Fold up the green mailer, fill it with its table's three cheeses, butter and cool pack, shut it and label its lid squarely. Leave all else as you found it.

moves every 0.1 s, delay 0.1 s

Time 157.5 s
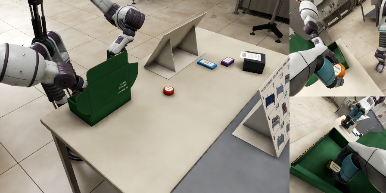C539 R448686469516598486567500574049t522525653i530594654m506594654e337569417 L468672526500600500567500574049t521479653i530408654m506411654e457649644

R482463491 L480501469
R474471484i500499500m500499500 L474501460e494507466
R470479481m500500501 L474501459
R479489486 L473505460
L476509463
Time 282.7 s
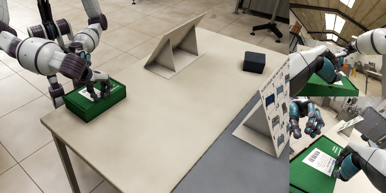C539 R451679475500600501566499575023t520535653i530578655m506578655e341618507 L421667508498534406428564525024t521464653i530420655m506420654e421676678

R472486522t501503499i500499499m500499499 L510468541t500511500i500489500m500489500e519488537
R462495530 L513467542t500511500i500489500m500489500e523485538
R460506533 L515470540t500511500i500489500m500489500e523483538
R467511528m500499500 L513479525t500511500i500489500m500489500
R477513520 L506493510t500511500i500489500m500489500
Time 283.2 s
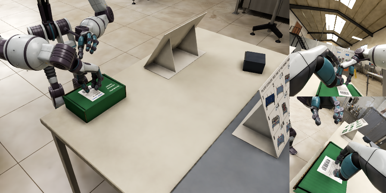C539 R436675488500600498567501575020t521538653i530578654m506578654e316624506 L430649531498535406428564526060t521482654i530402655m506401654e434668700

R487518512e485508503 Lt500512500i500490500m500489500
R494516504e495504501 Lt500512500i500490500m500489500
R499509500 Lt500511500i500489500m500490500
R501506498t500499500 L501501500m500493500
R506506494t500503500i500498500m500499500 L501502500
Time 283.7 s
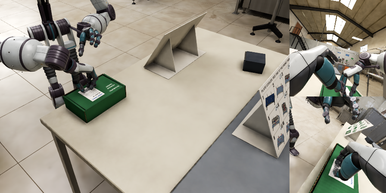C539 R432679492500600499566500575019t522538653i530578654m506578654e313626507 L430648532498534406428565525092t521498654i530386655m506386655e434668700

R513505488t500507499i500495499m500498500
R517505484t500509498i500494498m500498499
R519504483t499505499i500496499
R519504484t498500500i500501500
R519503485t497496501i500503501m500501501
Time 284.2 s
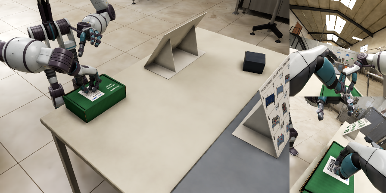C539 R437680487500600500566500575005t524547651i530571653m506575653e321624506 L430649532498534406428564525099t521501654i530382655m506382655e433668700

R517503485t498495501i500504501m500502501
R516503486t498494501
R510504490t498495501i500503501m500503501
R505502496
R501494498t498497501
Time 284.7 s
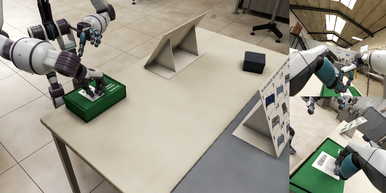C539 R445679480500600500566500575012t523543652i530574653m506575653e332621506 L430649532498534406428564525099t521501654i530382655m506382655e433668700

R497483498
R482471493t499492501i500508501m500507501
R465466488t499480501i500520501m500518501e465488486
R455466486t500472501i500525501m500520501e458487486
R454465485t500478500i500521500m500518500e459487487
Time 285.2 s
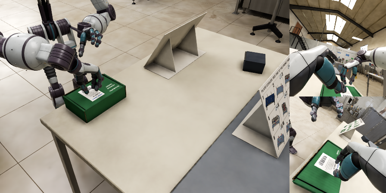C539 R436667477500600499567501575041t521528654i530590655m506589655e319617502 L431649532498534406428564525099t521501654i530382655m506382655e434668700

R455465485i500511499m500513499
R456467486
R458473491t500498500
R459482497m500501500
R460489501
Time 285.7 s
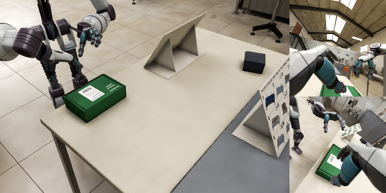C539 R413651471501600499567500575075t521511653i530605654m506606654e299612499 L431649532498534406428564525099t521501654i530382655m506382655e434668700

R463490501
R477493501
hold
hold
hold
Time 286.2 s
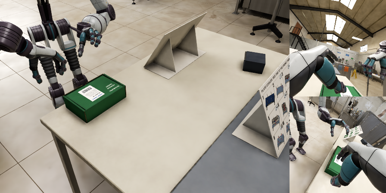C539 R401647472500600499567500575075t521510653i530605654m506606654e289611500 L430649532498534406428564525099t521501654i530382655m506382655e434668700

R500500500
hold
R498500500 L498500501
R498500501
hold
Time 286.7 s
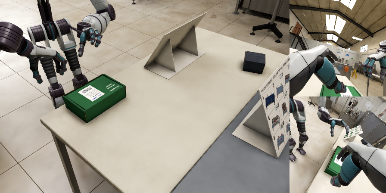C539 R401647472500600500566500575075t521510653i530605654m506606654e289610500 L430649532498534406428564525099t521501654i530382655m506382655e433668700

L500500500
hold
hold
hold
hold
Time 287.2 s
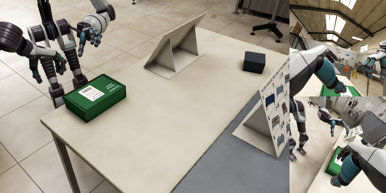C539 R401647472500600500566500575075t521510653i530605654m506606654e289610500 L430649532498534406428564525099t521501654i530382655m506382655e433668700

hold
hold
hold
hold
hold
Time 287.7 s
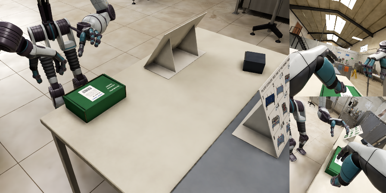C539 R401647472500600500566500575075t521510653i530605654m506606654e289610500 L430649532498534406428564525099t521501654i530382655m506382655e433668700

done
